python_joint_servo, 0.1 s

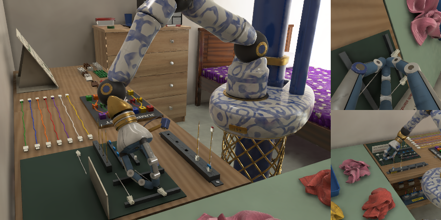R joints 31 55 9 90 50 54 -73, 583 -44 21, 23 67 -70, 93 5 36, 0, tips 0 -8 147, 7 4 147, -7 5 148. Torso joints 480. Camera 1073 298 430, -79 -50 -36, -54 84 1
arm.servo_j([0.538, 0.962, 0.155, 1.573, 0.866, 0.934, -1.282])
arm.gripper.move(0.000)
arm.move_thumb(0.000, -0.008, 0.147)
arm.move_index(0.007, 0.004, 0.147)
arm.move_middle(-0.007, 0.005, 0.148)
torso.move(0.480)

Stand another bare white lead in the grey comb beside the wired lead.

arm.servo_j([0.538, 0.955, 0.154, 1.575, 0.864, 0.937, -1.277])
arm.move_thumb(0.000, -0.004, 0.145)
arm.move_index(0.004, 0.002, 0.144)
arm.move_middle(-0.002, 0.001, 0.144)
